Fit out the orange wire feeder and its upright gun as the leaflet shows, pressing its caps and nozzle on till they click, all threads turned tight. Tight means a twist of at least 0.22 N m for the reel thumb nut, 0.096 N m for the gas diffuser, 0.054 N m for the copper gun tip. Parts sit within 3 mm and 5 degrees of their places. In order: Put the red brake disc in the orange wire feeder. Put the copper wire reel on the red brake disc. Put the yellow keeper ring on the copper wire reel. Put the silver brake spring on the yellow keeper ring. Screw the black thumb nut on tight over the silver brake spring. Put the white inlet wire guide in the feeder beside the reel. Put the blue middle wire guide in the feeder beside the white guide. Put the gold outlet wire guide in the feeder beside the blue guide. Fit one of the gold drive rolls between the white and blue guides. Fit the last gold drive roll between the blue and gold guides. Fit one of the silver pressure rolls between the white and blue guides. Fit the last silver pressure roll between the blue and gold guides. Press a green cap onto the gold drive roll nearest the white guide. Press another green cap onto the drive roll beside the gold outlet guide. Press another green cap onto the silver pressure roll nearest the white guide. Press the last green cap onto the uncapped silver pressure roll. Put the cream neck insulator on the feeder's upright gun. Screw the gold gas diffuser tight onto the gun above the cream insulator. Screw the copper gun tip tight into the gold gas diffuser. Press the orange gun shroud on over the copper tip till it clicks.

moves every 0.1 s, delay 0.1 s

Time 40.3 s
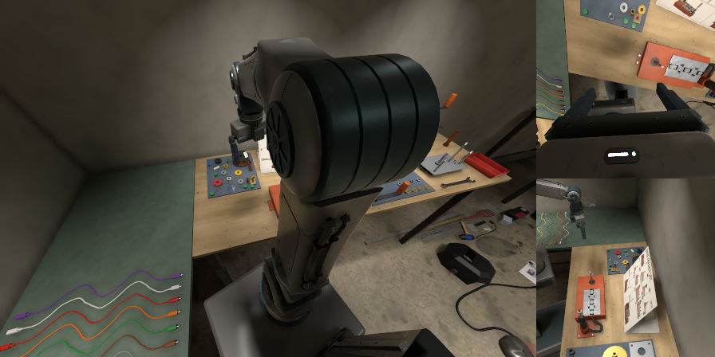C547 R488596366500600500584500555110e514520283

hold
R500497500
R500490500e500491500
R500481500e500482500
R500476500e500476500
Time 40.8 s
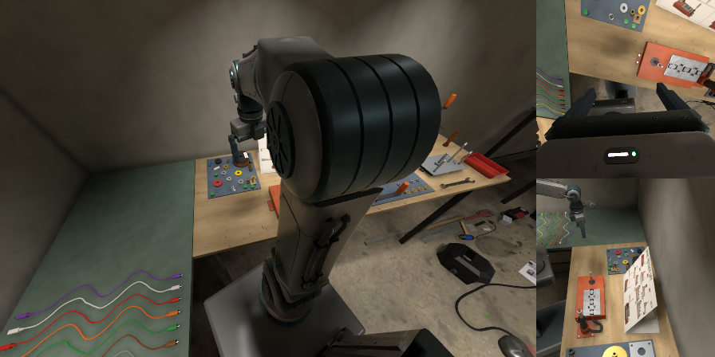C547 R488595366500600500584500555110e514521283

R500477500e500477500
R500481500e500478501
R500489500e500485501
hold
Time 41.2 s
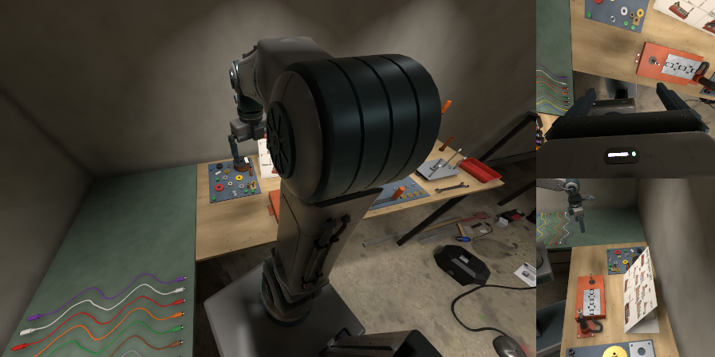C547 R488596366500600500584500555110e514521283

hold
hold
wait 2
B500500498
B503500490
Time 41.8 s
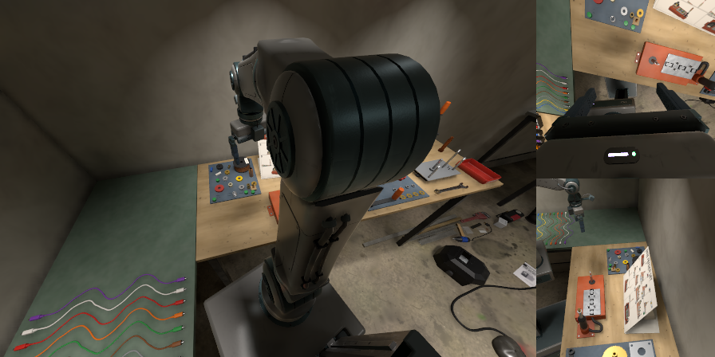C547 R488596365500600500584500555110e514520283

B507500475
R501500501 B511500458
B515499443
B518499433
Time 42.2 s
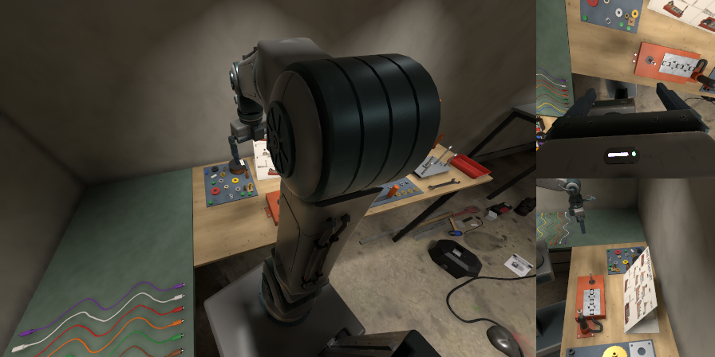C547 R488596366500600500584500555110e514520283

B520499425
R500500501 B521498422
B521498421
B520498424
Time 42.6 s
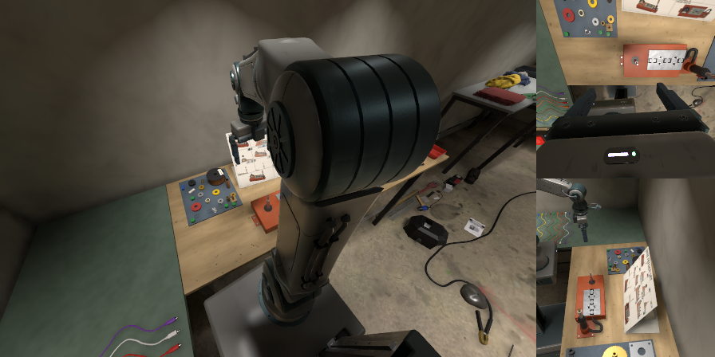C547 R488596366500600500584500555110e514520283

B518499433
B516499442
B512499456
B508499470
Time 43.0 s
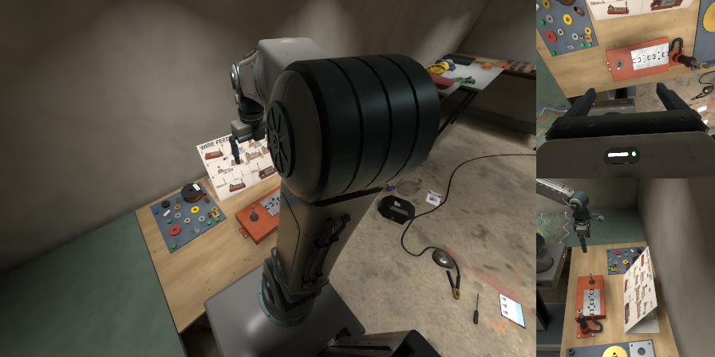C547 R488596366500600500584500555110e514520283

B504500487
R499500499
hold
hold
